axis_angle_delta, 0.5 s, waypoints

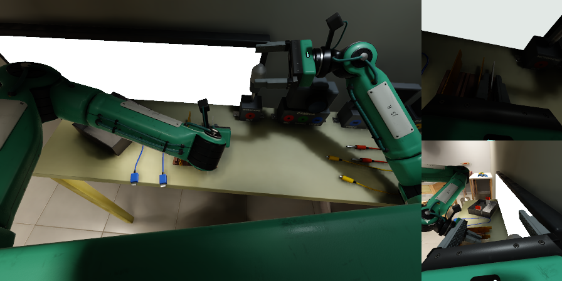R 546 -176 244, 24 96 -15, 96 -22 15, 110. L 511 -50 49, 78 -14 -62, -18 -98 0, 13. Camera 126 -9 544, 56 -6 -83, -10 -99 0

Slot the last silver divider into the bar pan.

right position: 0.0 0.1 0.0; rotation: -0.89 -0.44 -0.13 0.1
left position: 0.0 0.0 0.0; gripper: 0.0
